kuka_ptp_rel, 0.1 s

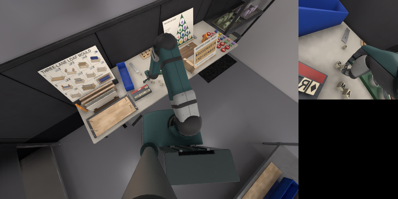R joints -16 61 108 -25 -6, 573 156 36, 2 -6 -100, 94 35 0, 3, tips 15 33 124, 16 60 125, 7 44 71. Torso joints 827. Base. Head -3 68. Camera -2 171 893, 37 -2 -93, -5 -100 0

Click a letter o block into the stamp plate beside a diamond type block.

PTP_REL {A1 -0.69, A2 -2.84, A3 3.65, A4 -1.46, A5 -0.07}
GRIP(0.0)
SET_middle({middle_x 0.0, middle_y 0.1, middle_z -1.3})
